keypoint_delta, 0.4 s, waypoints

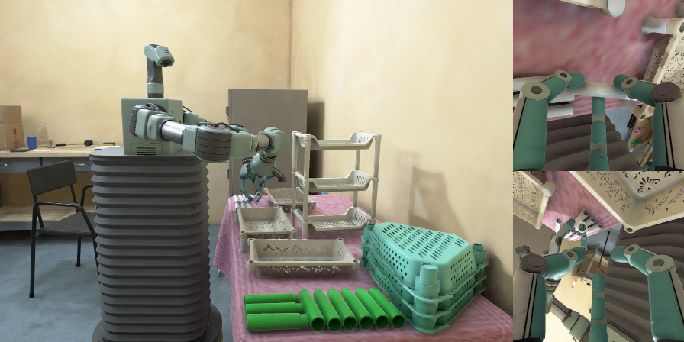R 2 281 1348, -24 72 65, -93 2 -36, 35, tips 0 -26 146, 22 13 146, -22 13 146. L -8 384 1508, 14 91 -39, 69 -37 -62, 31, tips 0 29 147, 27 -12 147, -10 -6 145. Base. Camera 459, 0 17 98, 100 -1 0

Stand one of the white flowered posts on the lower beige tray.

R501502499502497506493497503t500500500i500500500m499500501 L469497456513452453533458420t500499500i496498500m510506495
